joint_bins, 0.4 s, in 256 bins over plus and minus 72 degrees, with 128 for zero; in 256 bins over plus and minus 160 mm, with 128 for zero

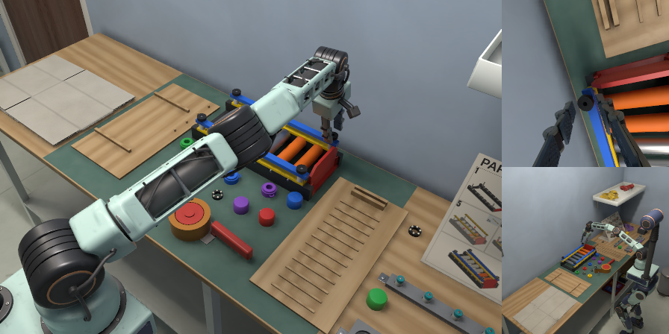R joints 19 73 48 34 -48 64 -82, 815 -80 131, 34 -1 -94, -94 3 -34, 40. Torso joints 371. Base. Camera -100 -461 924, 57 42 -70, 61 -79 2

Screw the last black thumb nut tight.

130 130 138 129 117 130 51 74 128 128 128 128
